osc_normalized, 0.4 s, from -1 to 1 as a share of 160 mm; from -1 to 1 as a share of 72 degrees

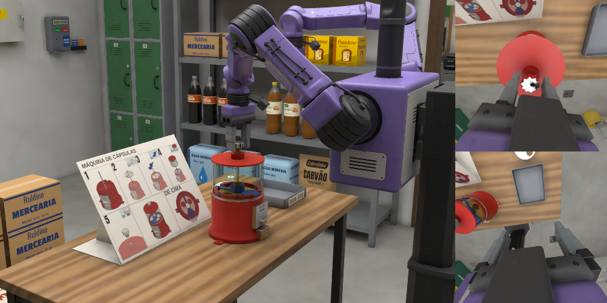R 463 -312 1183, 0 0 -100, 0 -100 0, 94. L 475 15 1036, 1 0 -100, -27 -96 0, 47. Base. Camera -351 1366 1420, 52 -82 -25, -84 -54 0

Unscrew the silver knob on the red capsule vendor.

[0.000, 0.000, 0.000, 0.000, 0.000, 0.000, -1.00, 0.001, -0.002, 0.001, 0.001, 0.000, -0.644, 0.00, 0.000, 0.000, 0.000]
